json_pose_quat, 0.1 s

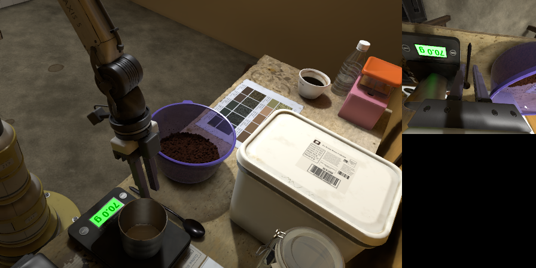R 556 50 34, 29 0 -96, -1 100 0, 18. Camera 792 -254 558, -32 65 -68, 82 55 14
{"arm": {"position": [0.556, 0.050, 0.034], "rotation": [0.147, -0.005, 0.989, 0.000], "gripper": 0.018}}

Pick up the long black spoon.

{"arm": {"position": [0.559, 0.051, 0.019]}}
